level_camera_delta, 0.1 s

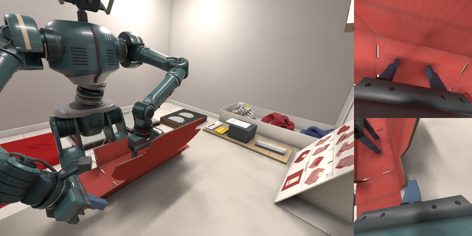R -174 385 322, 48 76 45, 67 1 -74, 0. L -104 408 550, 0 100 0, -67 0 -75, 70. Base. Camera 1223, 3 37 93, 100 -7 0

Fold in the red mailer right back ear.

R516507514503498496500 L499509503501500500501
